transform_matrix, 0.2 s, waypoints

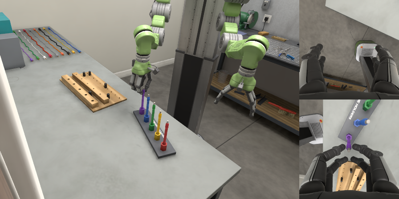R 547 -36 149, 0 0 -100, 100 -9 0, 15, tips 19 -16 146, 18 16 146, -18 11 144, -18 -11 144. L 452 377 178, 0 0 -100, 0 -100 0, 126, tips 18 74 147, 18 -74 147, -18 -74 147, -18 74 147. Base. Camera 1311 424 670, -74 -39 -54, -51 86 8
right matrix: 0.092 0.996 0.001 0.547 0.996 -0.092 -0.005 -0.036 -0.005 0.002 -1.000 0.149; gripper: 0.015; thumb: 0.019 -0.016 0.146; index: 0.018 0.016 0.146; middle: -0.018 0.011 0.144; ring: -0.018 -0.011 0.144
left matrix: 1.000 0.000 -0.002 0.452 0.000 -1.000 0.000 0.377 -0.002 0.000 -1.000 0.178; gripper: 0.126; thumb: 0.018 0.074 0.147; index: 0.018 -0.074 0.147; middle: -0.018 -0.074 0.147; ring: -0.018 0.074 0.147
base: 0.000 0.000 0.000

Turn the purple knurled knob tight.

right matrix: 0.070 0.998 0.001 0.547 0.998 -0.070 -0.005 -0.036 -0.005 0.001 -1.000 0.149; gripper: 0.019; thumb: 0.019 -0.017 0.146; index: 0.018 0.017 0.146; middle: -0.018 0.016 0.146; ring: -0.018 -0.016 0.146
